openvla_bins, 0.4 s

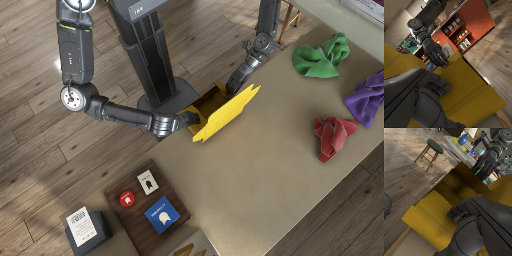R -23 -18 944, 8 37 93, 78 -61 17, 70, tips 13 -2 105, 17 81 105, 4 81 105, -10 81 102, -23 81 89. L 180 -183 973, -11 51 85, 73 -54 42, 58, tips 12 -4 105, 18 -74 105, 3 -75 106, -10 -75 102, -23 -77 91. Base. Camera 944, -6 -38 -92

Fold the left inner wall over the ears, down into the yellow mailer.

128 128 128 128 128 128 176 128 128 128 128 128 128 128 127 129 128 128 128 128 128 128 120 144 138 109 123 137 186 128 128 128 128 127 128 128 128 128 128 128 128 128 128 128 128 128 128
